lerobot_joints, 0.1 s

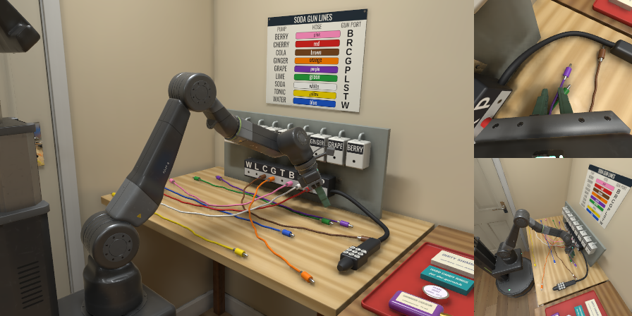R joints 10 41 72 -26 47 56, 678 -243 66, 30 -38 -87, -79 -62 0, 19. Torso joints 264. Base. Camera -368 -861 501, 70 68 -24, 70 -72 1
{"j1.pos": 10.0, "j2.pos": 41.0, "j3.pos": 71.9, "j4.pos": -26.3, "j5.pos": 47.5, "j6.pos": 56.5, "grip.pos": 17, "t1.pos": 264.2, "forward.pos": 0.0, "left.pos": 0.0, "turn_left.pos": 0.0}

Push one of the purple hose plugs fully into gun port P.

{"j1.pos": 10.3, "j2.pos": 43.0, "j3.pos": 68.5, "j4.pos": -26.7, "j5.pos": 53.1, "j6.pos": 63.9, "grip.pos": 20, "t1.pos": 264.2, "forward.pos": -0.1, "left.pos": 0.0, "turn_left.pos": 0.0}
